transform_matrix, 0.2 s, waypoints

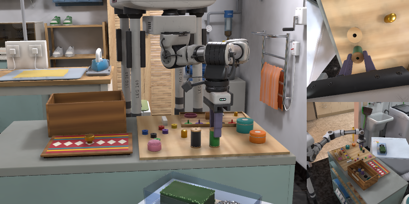R 871 -87 55, 0 -1 -100, -99 13 0, 29. Base. Camera 1835 -526 390, -94 25 -23, 26 97 -2
matrix: -0.125 -0.992 -0.002 0.871 -0.992 0.125 -0.006 -0.087 0.006 0.002 -1.000 0.055; gripper: 0.029
base: 0.000 0.000 0.000

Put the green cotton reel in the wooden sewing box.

matrix: -0.125 -0.992 -0.003 0.869 -0.992 0.125 -0.007 -0.089 0.007 0.002 -1.000 0.088; gripper: 0.000
